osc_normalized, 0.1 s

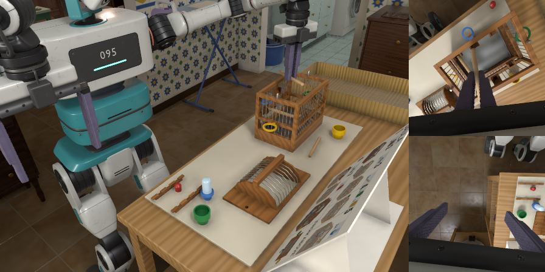R 420 -260 319, 0 0 -100, 0 100 0, 128. L 408 488 235, 0 -1 -100, 30 95 -1, 10. Base. Camera 968 -373 670, -64 54 -55, 67 74 -5

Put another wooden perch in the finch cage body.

[0.000, 0.000, 0.000, 0.000, 0.000, 0.000, -1.00, -0.013, 0.134, -0.031, -0.001, 0.004, 0.153, 1.00, 0.000, 0.000, 0.000]
